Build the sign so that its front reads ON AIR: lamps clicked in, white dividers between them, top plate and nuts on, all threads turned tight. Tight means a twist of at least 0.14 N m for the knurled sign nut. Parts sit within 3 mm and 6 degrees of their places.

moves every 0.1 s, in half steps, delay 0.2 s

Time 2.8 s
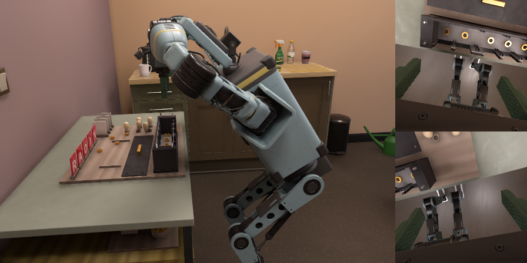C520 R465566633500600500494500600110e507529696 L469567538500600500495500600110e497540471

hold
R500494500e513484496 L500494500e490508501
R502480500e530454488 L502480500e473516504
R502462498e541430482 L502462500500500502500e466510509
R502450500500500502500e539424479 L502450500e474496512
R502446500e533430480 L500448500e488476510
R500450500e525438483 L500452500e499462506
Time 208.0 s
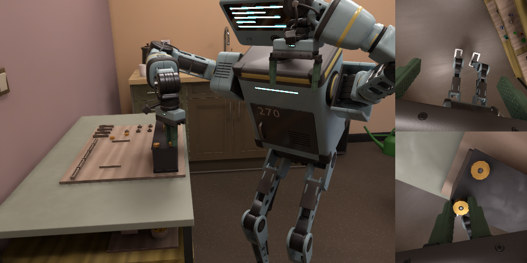C520 R475607513500600500449500586021e459537587 L566550474500600500421500561110e630531449

R500500500498610500500e506486501
R500500500500612498500
R500500500500614498500
R500500500500610500500
R500500500500578500500e504490499
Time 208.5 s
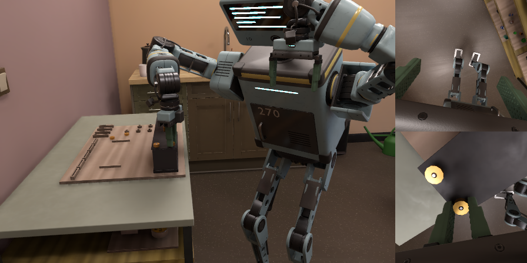C520 R475607513501600500549500587021e461533586 L566550474500600500421500561110e630532449

R500500500500532500500
hold
hold
R500500500500500500510
R500500500500500500506
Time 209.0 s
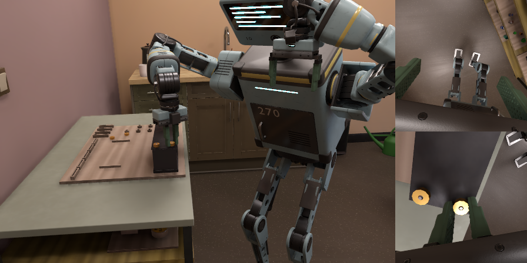C520 R475607513500600500583500556021e462531586 L566550474500600500421500561110e630531449

hold
R500500500500466500500
R500500500500422500500
R500500500500396500500
R500500500500390500500e489522505
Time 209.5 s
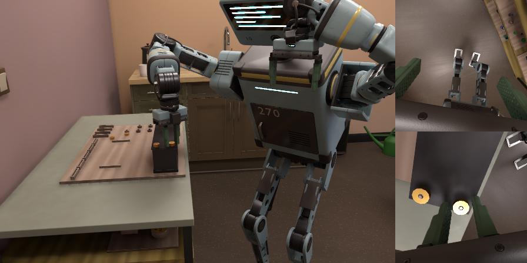C520 R476607513501600500571500570031e461532586 L566550474500600500421500561110e630531449

R500502500500390502500
R498502500500388502500
R500500500500386500500e494516503
R500500500500388500500
R500500500500388500500e492522503
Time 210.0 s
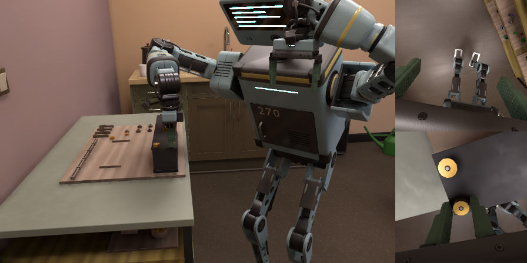C520 R475607513500600500476500597027e459537587 L566550474500600500421500561110e630531449

R500498500500388500500
R500500500500388500500
R500500500500388502500
R500502500500388502500e496514497
R500500500500388500500
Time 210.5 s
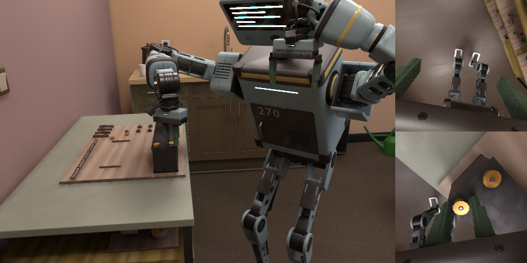C520 R475607513501600500404501528027e458541588 L566550474500600500421500561110e630531449

R500500500500390500500e496514499
R500500500500390502500
R500502500500388502500e496514501
R500500500500388500500
R500500500502388500500
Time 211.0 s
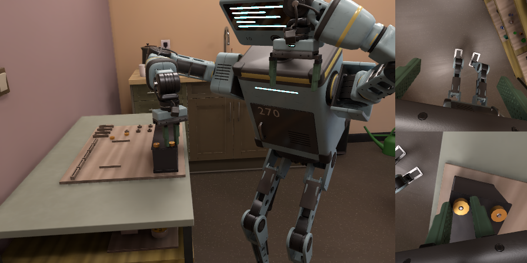C520 R475607513500600499428500431027e457545588 L566550474500600500421500561110e630531449

R500498500500388502500e498510500
R500500500500388502500
R500502500500390500500e495514503
R500500500500422500500
R500502500500466500500
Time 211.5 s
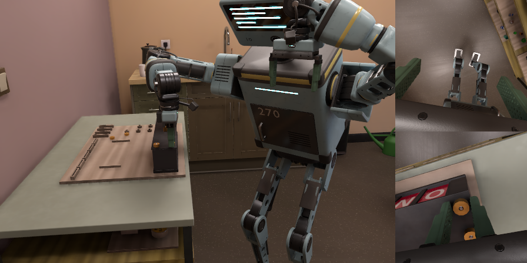C520 R475607513500600500524500403027e456547588 L566550474500600500421500561110e630531449

hold
R500498500500500500473
hold
R500500500
hold
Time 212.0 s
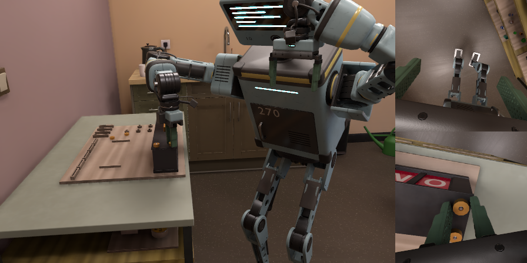C520 R475607513500600500547500412021e456548588 L566550474500600500421500561110e630531449

R500500500500502500500
R500500500500534500500
R500500500500578500500e500498502
R500500500500602500500
R500500500500610500500
R500500500500612498500
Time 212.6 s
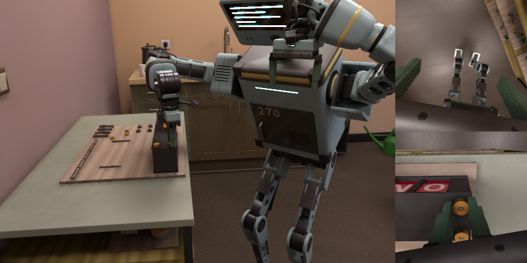C520 R475607513500600500511500401021e456547588 L566550474500600500421500561110e630531449

R500500500500610498500e501492504
R500500500500612500500
R500500500500614500500
R500500500500612500500e502492500
R500500500500610500500
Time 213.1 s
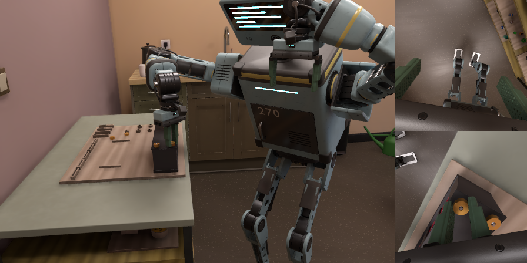C520 R475607513500600500420500441021e457543588 L566550474500600500421500561110e630531449

R500500500500612500500
R500500500500612500500
R500500500500610498500e502494500
R500500500500612498500
R500500500498612500500
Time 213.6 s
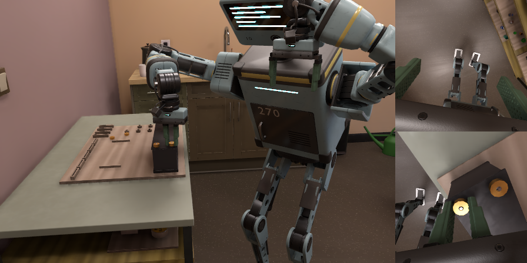C520 R475607513500600500408500540021e458540587 L566550474500600500421500561110e630531449

R500500500498612500500
R500500500500612498500e504488499
R500500500500612498500
R500500500500612500500
R500500500500612500500e506486501
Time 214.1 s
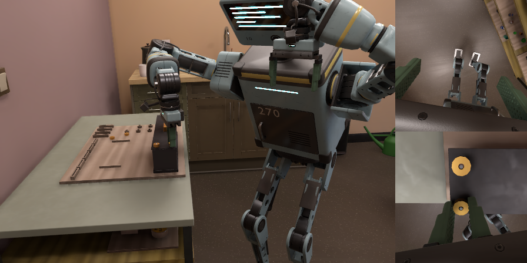C520 R475607513501600500489500599021e460536587 L566550474500600500421500561110e630531449

R500500500500610500500
R500500500500608500500
R500500500500578500500
R500500500500534500500
hold
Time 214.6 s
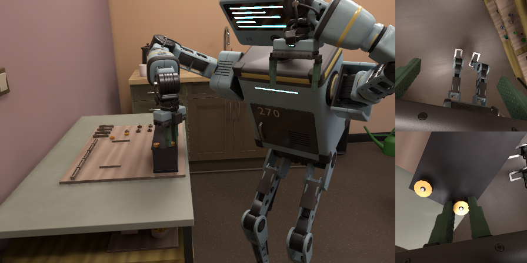C520 R475607513500600500578500562021e462531586 L566550474500600500421500561110e630531449

hold
R500500500500500500510
R500500500500500500506
hold
hold
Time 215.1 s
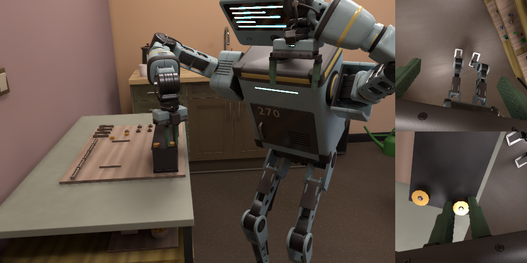C520 R475607513500600500583500556027e462531586 L566550474500600500421500561110e630531449

R500500500500486500500
R500500500500444500500
R500500500500406500500e489522505
R500500500500390500500
R500502500500388500500
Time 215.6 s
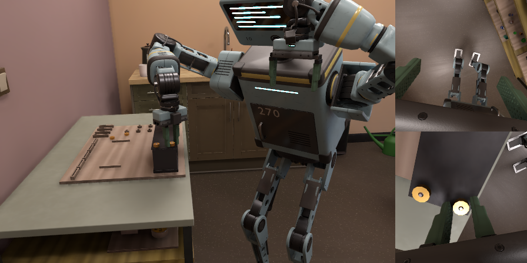C520 R476607513500600500564500577027e461533586 L566550474500600500421500561110e630532449

R500500500498388500500
R500500500500388500500e491520505
R500500500500388502500
R498502500500390502500
R500500500500388500500e494516501
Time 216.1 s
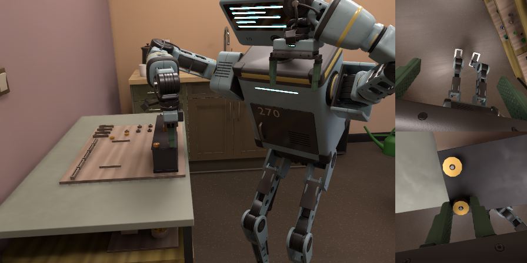C520 R475607513501600500466501594027e459538587 L566550474500600500421500561110e630532449

R500500500500388500500
R500500500500388500500
R500500500500388502500e496514497
R500500500500390502500
R500500500500388500500e496514499
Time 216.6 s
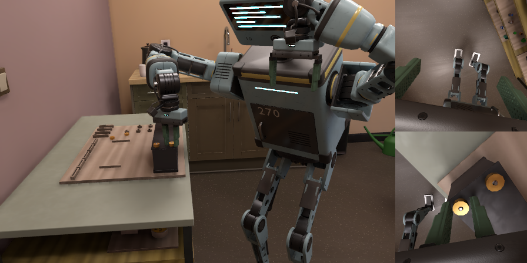C520 R475607513501600500402501517027e457542588 L566550474500600500421500561110e630531449

R500500500500388500500
R500502500500388502500e496514499
R500500500500388502500
R500500500500388500500
R500500500500390500500e496516501
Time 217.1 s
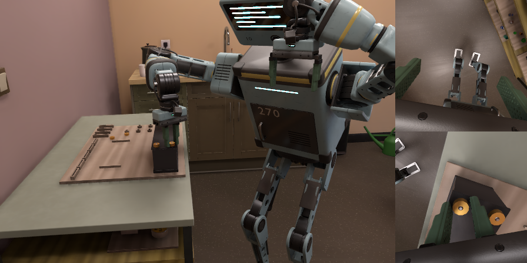C520 R475608513500600499436500423027e456545588 L566550474500600500421500561110e630531449

R500500500500388502500
R500500500500388502500
R500498500500388500500e498508502
R500500500500388500500
R500502500500388502500e498510500
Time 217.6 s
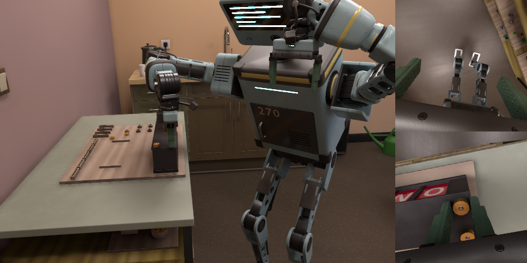C520 R475607513500600499534499406027e456548588 L566550474500600500421500561110e630531449

R500500500500388502500
R500500500500402500500e498510500
R500498500500446500500
R500502500500484500500
R500500500500498500500
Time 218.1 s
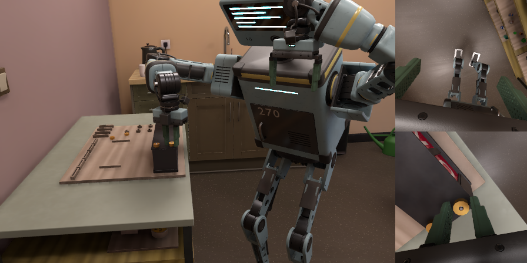C520 R475607513501600500596499474027e455550588 L566550474500600500421500561110e630532449

R500500500500500500473
hold
hold
hold
R500500500500514500500
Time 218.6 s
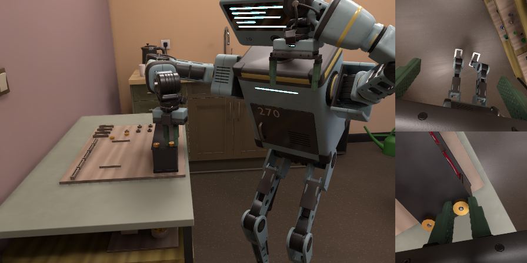C520 R475607513500600499597499476021e455550588 L566550474500600500421500561110e630532449

R500500500500556500500
R500500500500594500500e503492496
R500500500500610500500
R500500500500612498500e500498500
R500500500500612498500
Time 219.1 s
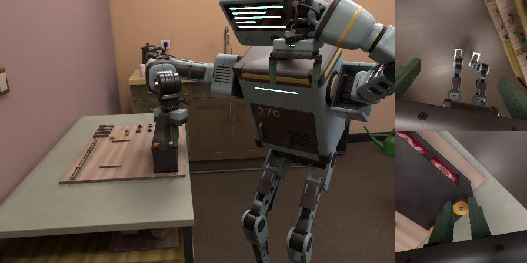C520 R475607513500600500575500434021e456548588 L566550474500600500421500561110e630532449

R500500500500610500500
R500500500500610500500
R500500500500612500500e502494498
R500500500500614500500
R500500500500612500500
